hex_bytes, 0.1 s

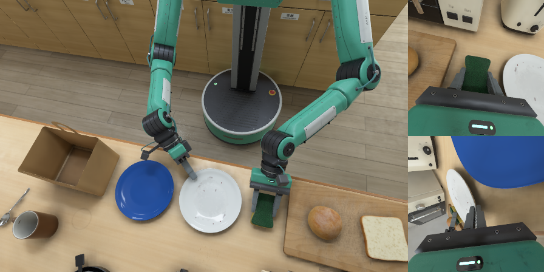R -106 748 203, 47 61 -65, -36 80 49, 4. L 115 743 89, -17 63 -76, -98 0 22, 49. Camera 771, -8 91 42, 100 9 0

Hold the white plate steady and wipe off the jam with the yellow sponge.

801803804800800800DDA7FA8018078008008003B5
